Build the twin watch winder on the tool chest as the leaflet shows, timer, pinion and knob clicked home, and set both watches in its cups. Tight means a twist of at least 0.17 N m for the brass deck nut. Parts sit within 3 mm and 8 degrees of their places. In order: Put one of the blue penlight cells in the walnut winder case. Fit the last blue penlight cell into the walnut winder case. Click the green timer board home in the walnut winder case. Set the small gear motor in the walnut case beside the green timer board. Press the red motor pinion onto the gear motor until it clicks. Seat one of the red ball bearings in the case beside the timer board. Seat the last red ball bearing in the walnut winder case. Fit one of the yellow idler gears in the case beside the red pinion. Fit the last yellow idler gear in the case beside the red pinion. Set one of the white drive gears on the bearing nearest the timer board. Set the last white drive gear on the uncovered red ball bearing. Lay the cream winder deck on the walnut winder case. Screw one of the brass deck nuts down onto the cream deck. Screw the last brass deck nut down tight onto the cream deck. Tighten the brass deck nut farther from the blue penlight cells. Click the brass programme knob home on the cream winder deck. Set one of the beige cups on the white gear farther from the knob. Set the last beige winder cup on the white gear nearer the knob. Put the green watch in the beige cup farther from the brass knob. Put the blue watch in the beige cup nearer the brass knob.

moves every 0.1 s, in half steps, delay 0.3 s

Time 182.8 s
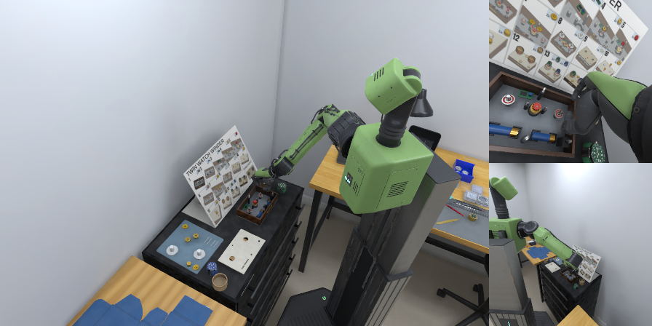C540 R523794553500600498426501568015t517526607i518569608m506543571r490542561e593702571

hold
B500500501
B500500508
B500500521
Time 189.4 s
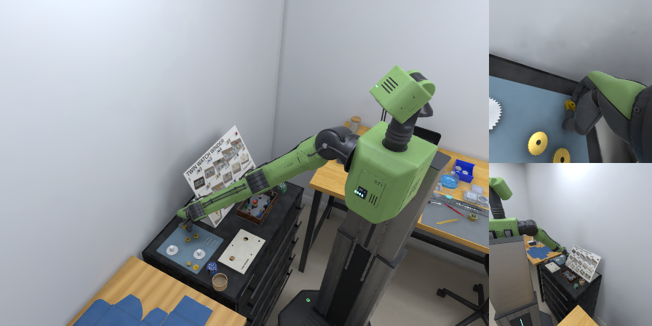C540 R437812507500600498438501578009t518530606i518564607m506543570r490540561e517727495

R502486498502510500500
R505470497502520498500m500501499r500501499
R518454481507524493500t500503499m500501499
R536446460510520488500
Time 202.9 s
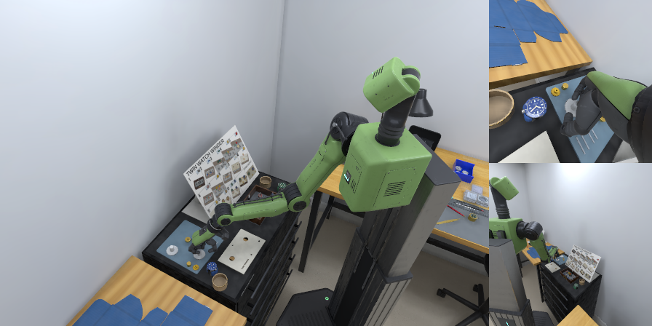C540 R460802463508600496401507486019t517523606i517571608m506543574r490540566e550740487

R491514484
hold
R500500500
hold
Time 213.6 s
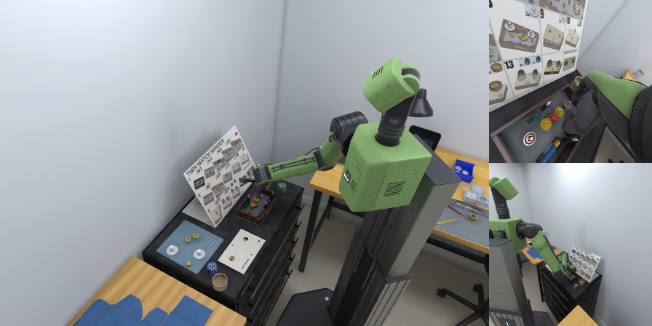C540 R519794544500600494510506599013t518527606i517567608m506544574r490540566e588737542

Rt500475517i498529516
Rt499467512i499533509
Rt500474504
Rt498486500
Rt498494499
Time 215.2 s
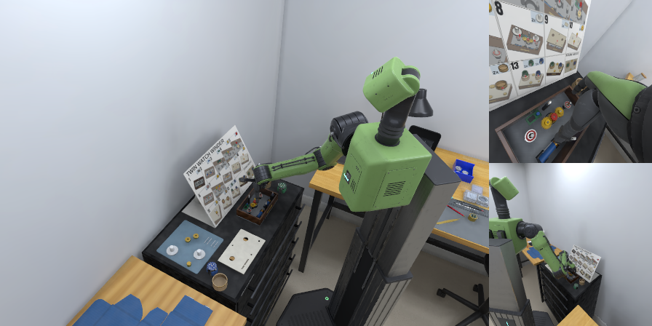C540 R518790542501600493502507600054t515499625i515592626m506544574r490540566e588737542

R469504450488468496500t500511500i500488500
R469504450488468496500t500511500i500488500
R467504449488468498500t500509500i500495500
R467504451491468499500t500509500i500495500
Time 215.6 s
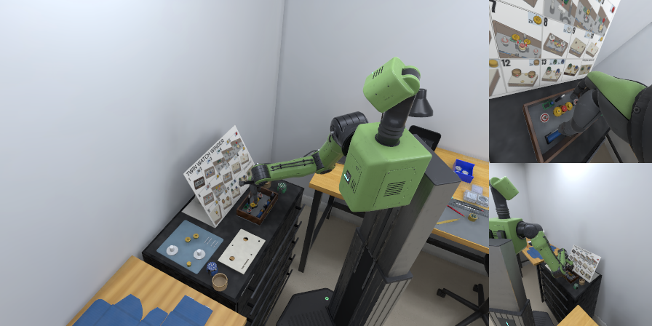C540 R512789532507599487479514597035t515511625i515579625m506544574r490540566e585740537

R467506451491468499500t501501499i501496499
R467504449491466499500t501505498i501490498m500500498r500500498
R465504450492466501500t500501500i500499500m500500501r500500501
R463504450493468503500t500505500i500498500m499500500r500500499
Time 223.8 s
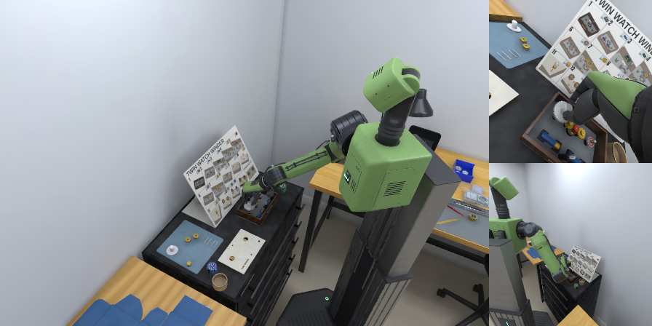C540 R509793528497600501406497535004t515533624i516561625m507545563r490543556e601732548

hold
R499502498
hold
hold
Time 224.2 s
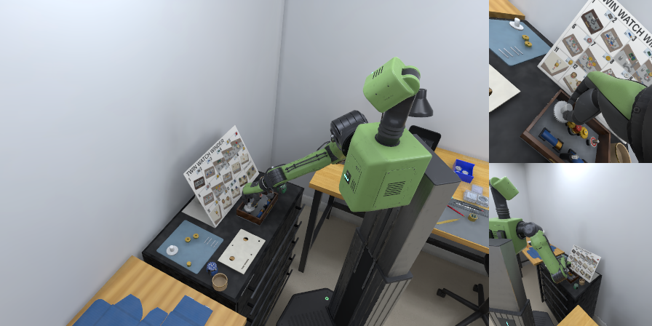C540 R509795528497600501406497533004t515533624i516561625m507545563r490543556e601732548

R500506500502498499500
R500514500
R500516500500498500500
R500512500
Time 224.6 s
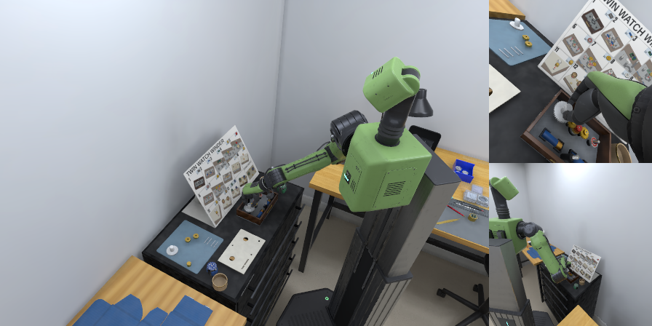C540 R509796528498600502405497532004t515533624i516561625m507545563r490543556e601733547

R500508500500498500500
hold
hold
hold
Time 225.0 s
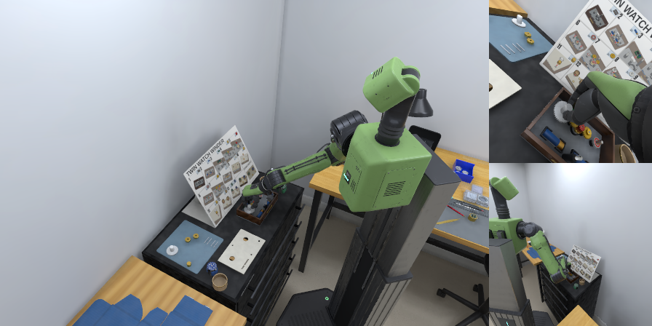C540 R509798528498600501405498531004t515533624i516561625m507545563r490543556e601734546

Rt501506498i501494498
Rt500501500i500500501
R502498499t500498500i500502500
Rt500497500i500502500
R500500500t500496500i500503499
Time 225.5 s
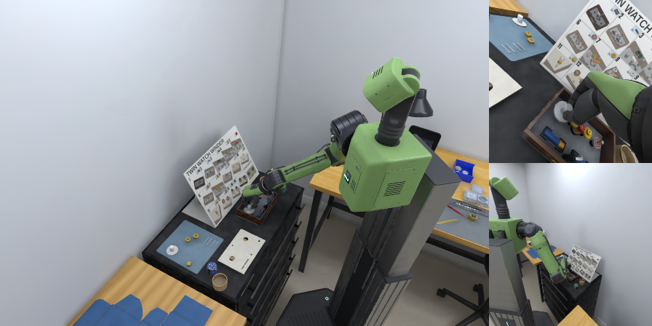C540 R509798528498600502405498531005t516533624i516561625m507545563r490543556e601734546

hold
Rm500499502r500499502
Ri499501500m500499505r500499505
Rm500498507r500499506
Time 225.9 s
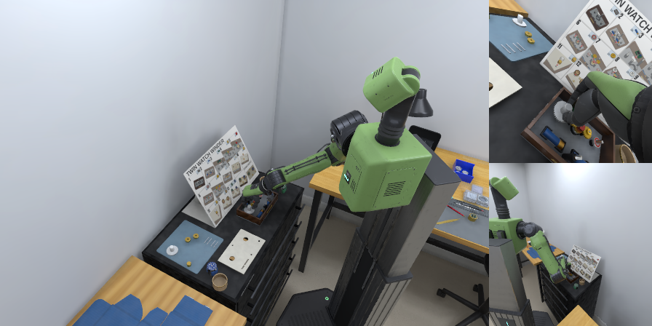C540 R509798528498600502405498531010t515530624i516564625m507545563r490543556e602734546

Rm500498505r500499506
R500492500500502500500m500498504r500499505
R500478500500506500500m500500502r500499504
R500466500500508500500m500500502
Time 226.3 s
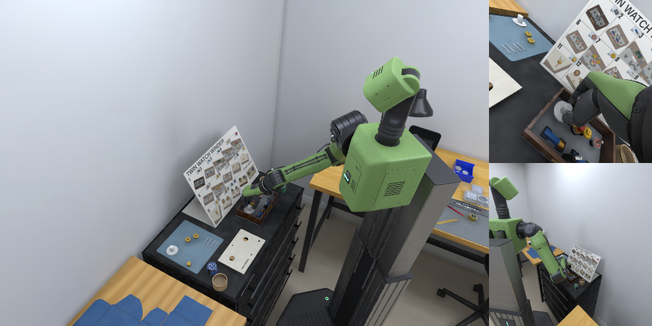C540 R509798528498600502405498531011t515528624i515566625m507543569r490541562e602734546

R500456500500508500500
R502464499500508500500m499501502
R502482499500504500500
hold
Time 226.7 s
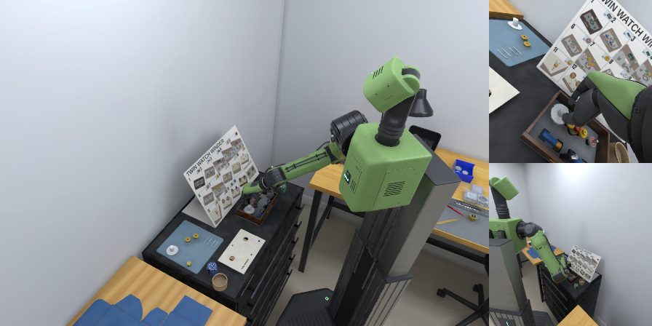C540 R509792528498600502407497536010t515528624i515566625m507542572r490540566e601732549

Rm500501502
hold
R499490498500502500500
R499470498500508500500
R498448501500516500500
R500430500503522501500
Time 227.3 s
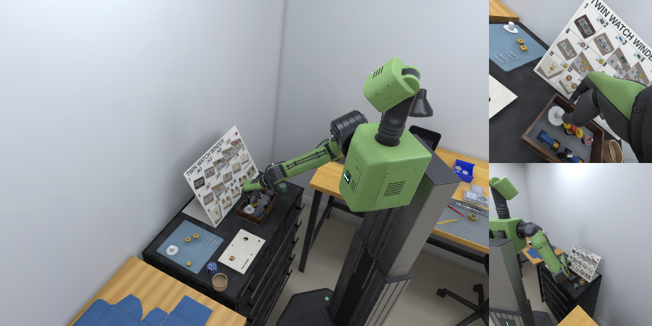C540 R509789528498600502407497537011t515528624i515566625m506543574r490540566e600731550

R499422498503526501500
R499424498503528501500
R499434498503526501500
R500446500502522499500
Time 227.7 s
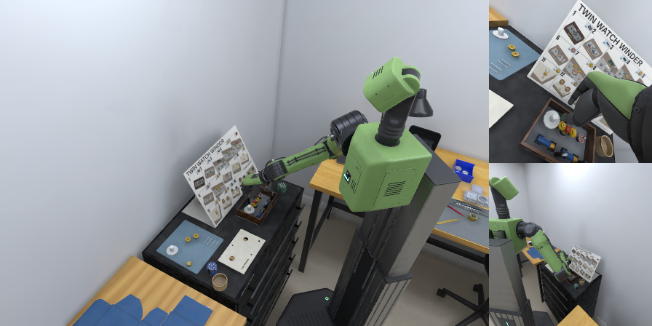C540 R509779528497600502412496547011t515528624i515566625m506543574r490540566e598729552

R500466500502514499500
R500486500
hold
hold
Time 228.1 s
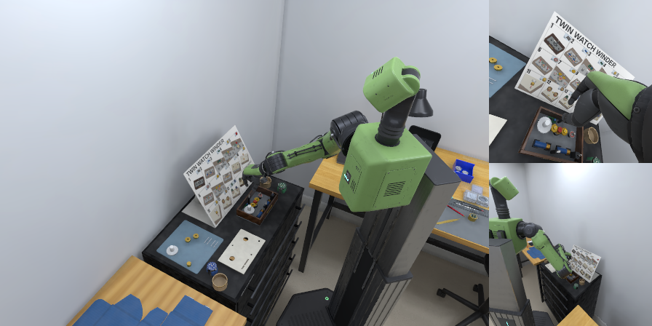C540 R509764528497600504423495563011t515528624i515566625m506543574r490540566e590730552

R500500500 B500500498
B500500494
B500500492
hold
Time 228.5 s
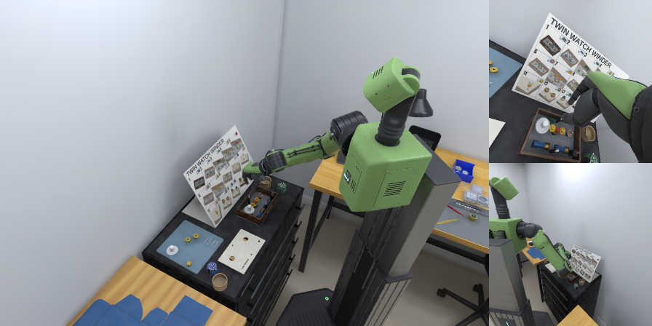C540 R509763528497600505423495564011t515528624i515566625m506543574r490540566e590730552

hold
hold
hold
R500506500
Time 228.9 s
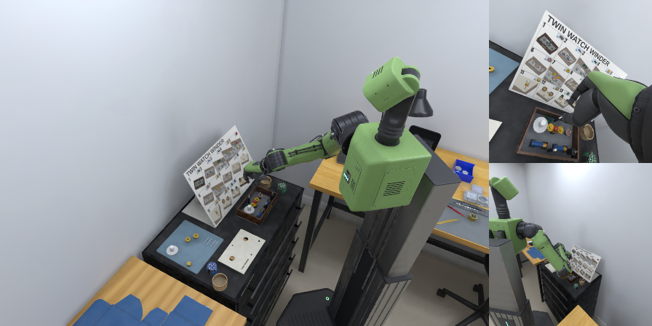C540 R510763530498600505424495565011t515528624i515566625m506543574r490540566e591730553

R500518500e500518500
R500532500e498536501
R499546498e500546500
R499554498e504548498
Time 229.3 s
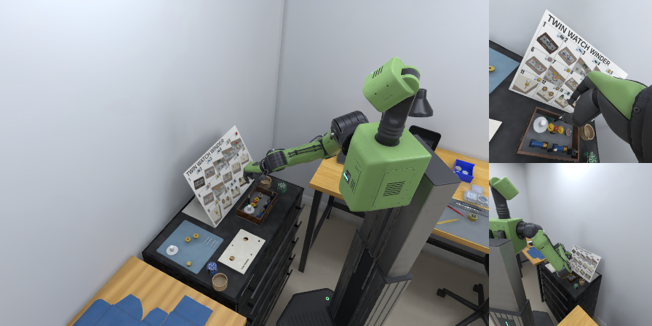C540 R510764530498600505424495565011t515528624i515566625m506543574r490540566e591730553

R501554497e504548498
R501548497e502546499
R501546497e500546500
R500546500e500544500
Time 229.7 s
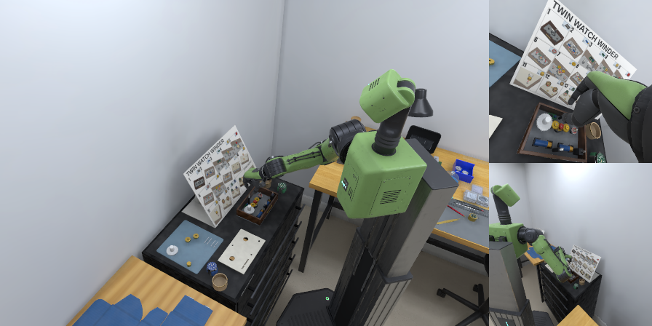C540 R510776530498600504424496565011t515528624i515566625m506543574r490540566e592741552

R500546500e500544500
R499542498e498544501
R499528498e496540500
R499510498e496520500
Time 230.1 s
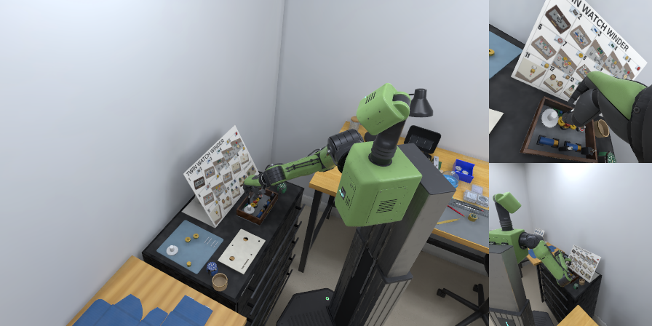C540 R510786530498600504424496565011t515528624i515566625m506543574r490540566e592751552

hold
hold
hold
hold
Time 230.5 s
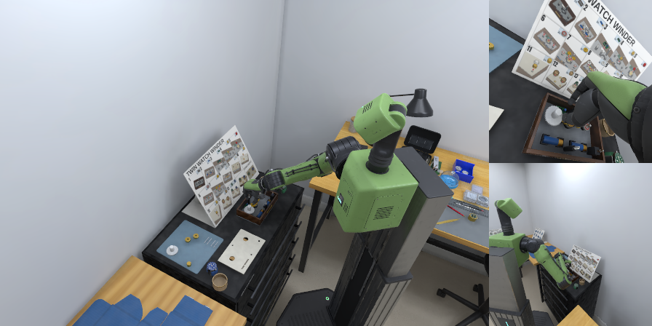C540 R510789529497600505424495565011t515528624i515566625m506543574r490540566e591756552

R482502484496496502500t500497500i500502500
R463504463492492501500
R442504444489486500500
R427504435489482500500
R422504433489480500500
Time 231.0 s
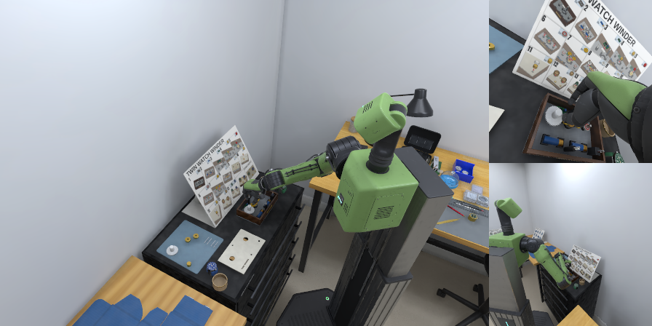C540 R508790527497600503423496564013t515527624i515567625m506543574r490540566e589760548

R420506434490480498500
R418506434492478497500
R417504435494478496500
R415504438497476497500
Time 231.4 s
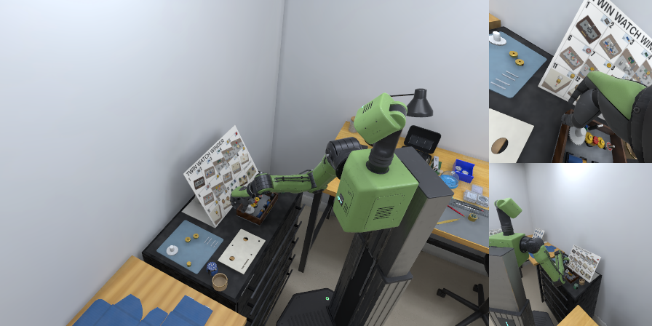C540 R493791514498600495415501553015t515525624i515568625m506544575r490540566e576769530

R414504439498474496500
R413504443498474496500
R410504445501474497500
R409504449502474499500
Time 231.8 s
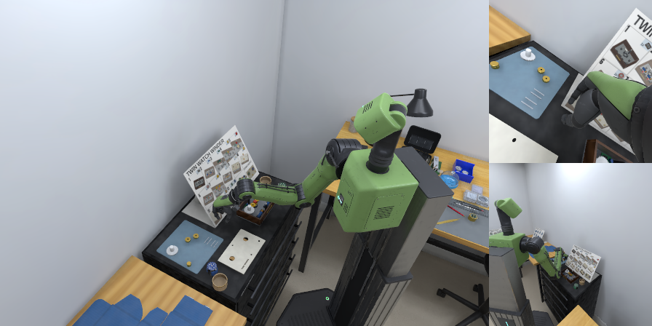C540 R475792500503600491408506538015t515525624i515568625m506544575r490540566e560770513

R407504450503474501500
R408502452503474501500
R408502452505474502500
R409502453506474508500
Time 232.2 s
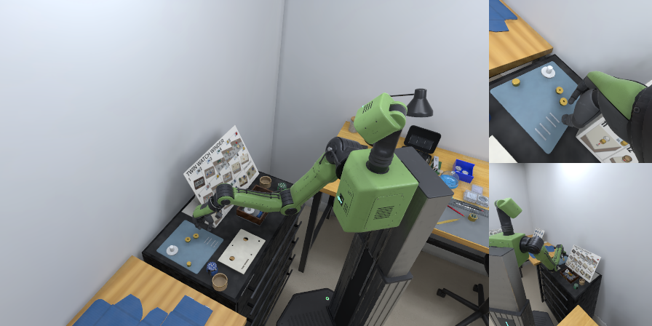C540 R458793490507600493403508522015t515525624i515568625m506544575r490540566e547765504

R412506456505476511500
R433514469505482511500
R456520482502490510500
R480518493500496506500
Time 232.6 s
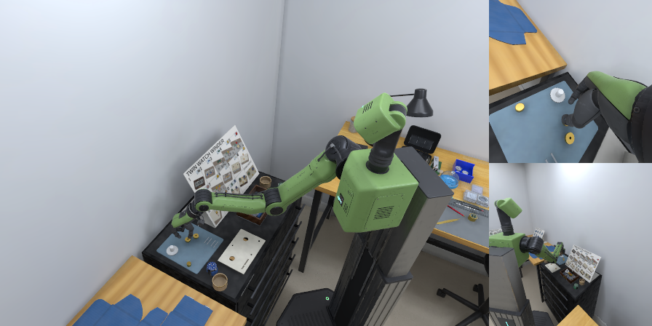C540 R435793478505600498400505500015t515525624i515568625m506544575r490540566e527749492

R494508500
hold
hold
hold
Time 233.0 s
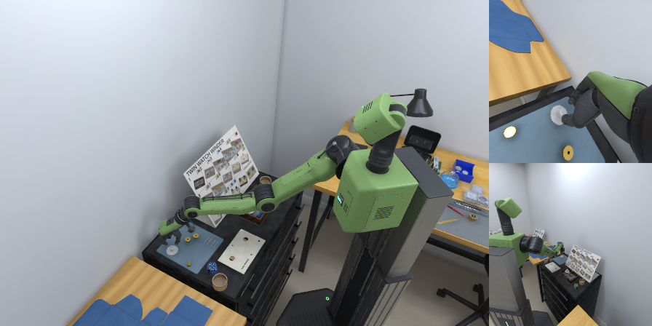C540 R427796474501600500400501493015t515525624i515568625m506544575r490540566e523744490

hold
R501500502
hold
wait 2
R500516500
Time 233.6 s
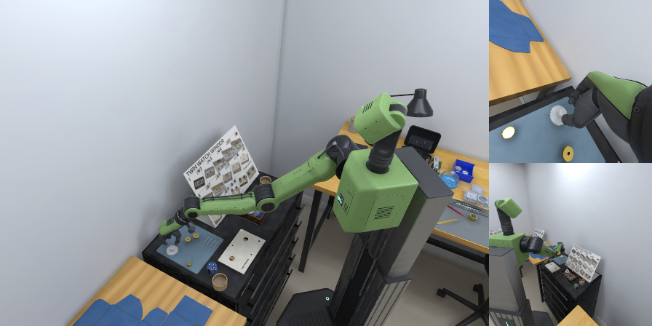C540 R427796475500600500400500493015t515525624i515568625m506544575r490540566e523744490

R500532500
R499536498
R497530499501498502500
R500516500
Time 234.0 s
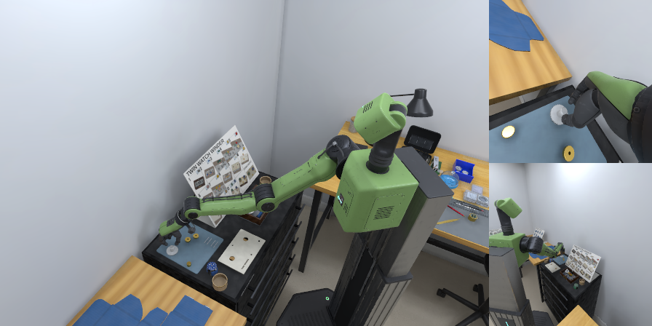C540 R427800475500600500400500493015t515525624i515568625m506544575r490540566e523744490

R500504500
hold
hold
R500500500
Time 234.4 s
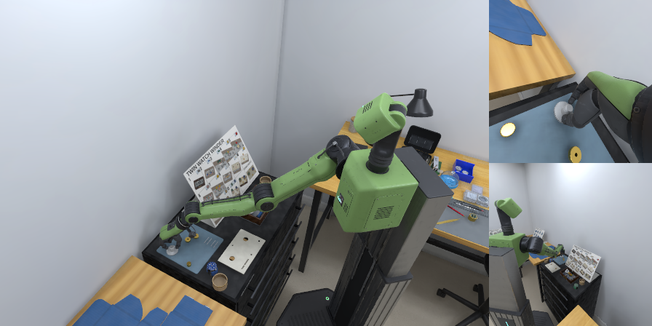C540 R427804475500600500400500492015t515525624i515568625m506544575r490540566e522743490

hold
Rt500506500i500496500
hold
Ri500496500
Rt500504500i500495500
Rt500504500
Rt500504500i500495500
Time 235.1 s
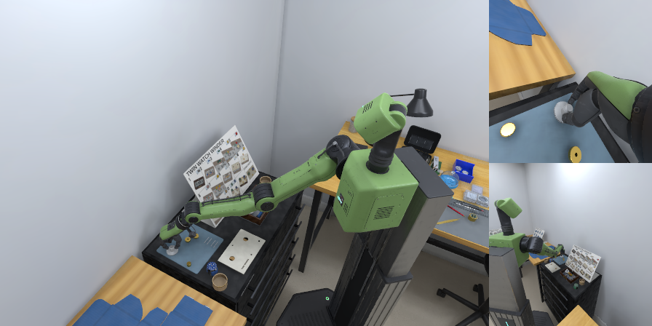C540 R427804475499600500400500492010t515529624i515565625m506544574r490540566e522743490

Rt500503499i500497499m500500499
Rt500507497i501493497m500500497r500500498
Rt501511496i502489496r500500497
Rm500500497
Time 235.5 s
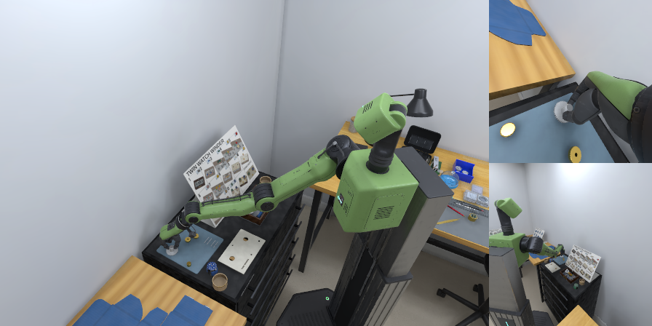C540 R427804475499600500400499492005t515532625i515562626m506544574r490540566e522743490

Rm500500497r500500497
Rm500500497r500500497
Rm500500497
Rm500500497r500501497
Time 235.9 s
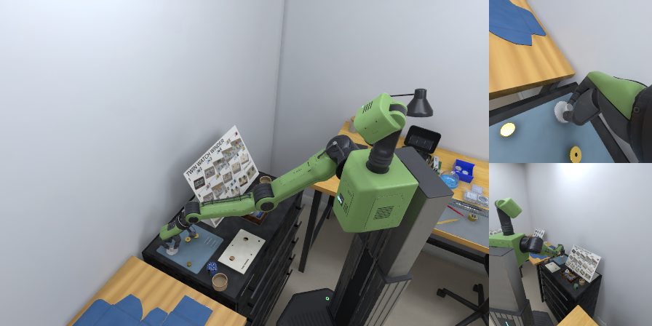C540 R427804475499600500400500492004t515533624i516561625m506544571r490540562e522743490

hold
Rm500500497r500501497
hold
Rm500500497r500501498
hold
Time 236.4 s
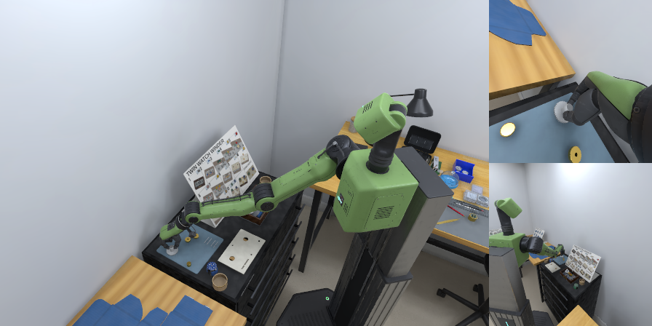C540 R427804475499600500400500492004t515533624i516561625m506544567r490541559e522743490

R501498497
Rm500501499r500501499
hold
R500498500
R500484500
